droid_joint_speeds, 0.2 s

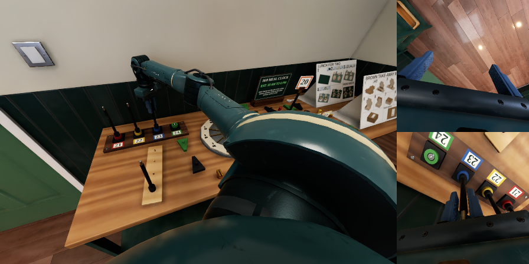R joints 88 33 -76 35 -101 95 169, 620 -398 154, 1 1 -100, -21 98 1, 19. L joints -30 79 55 122 95 -116 32, 291 438 221, 0 0 -100, -12 99 0, 110. Torso joints 364. Base. Head -53 40. Camera 80 -68 501, 46 -61 -64, -80 -60 0

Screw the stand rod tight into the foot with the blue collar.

[0.00, -0.01, -0.01, -0.02, 0.01, 0.00, -0.27, 0.76, 0.00, 0.00, 0.00, 0.00, 0.00, 0.00, 0.00, 0.00, 0.000, 0.000, 0.000, 0.00, 0.00, 0.00]
